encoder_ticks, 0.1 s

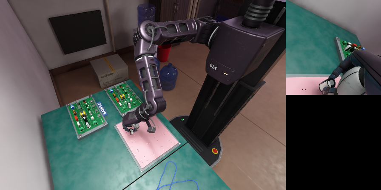R joints 100 11 -131 92 65 -71 130, 548 -64 75, 0 0 -100, 78 -63 0, 6, tips 13 25 104, 13 51 105, 6 37 55, -8 34 50, -18 33 45. Torso joints 631. Base. Camera 682 225 640, -39 -57 -73, -83 56 1
3184,2177,555,3092,2784,1241,3530,6,13,25,104,13,51,105,6,37,55,-8,34,50,-18,33,45,631,0,0,2048

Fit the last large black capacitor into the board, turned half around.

3206,2230,537,3164,2712,1295,3480,0,14,34,102,14,41,102,5,37,54,-8,34,49,-18,34,43,631,0,0,2048
